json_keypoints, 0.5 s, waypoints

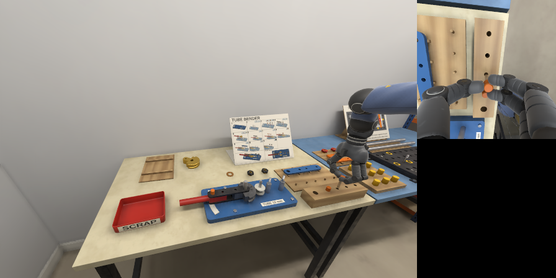R 832 -415 110, -6 -3 -100, -89 -46 6, 5, tips 0 -15 158, 15 12 160, -15 12 160. Base. Camera 146 17 585, 86 24 -44, 26 -97 -1
{"arm": {"points": [838.6, -411.5, 229.6, 843.0, -408.9, 109.1, 820.9, -420.4, 110.6], "thumb": [0.0, -15.4, 158.2], "index": [15.2, 12.1, 159.7], "middle": [-15.2, 11.9, 159.7]}, "base": [0.0, 0.0, 0.000]}

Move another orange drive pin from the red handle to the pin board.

{"arm": {"points": [839.0, -411.2, 218.8, 841.2, -409.7, 98.4, 823.5, -418.9, 99.6], "thumb": [0.0, -11.7, 156.5], "index": [15.2, 9.0, 158.5], "middle": [-15.2, 8.8, 158.5]}}
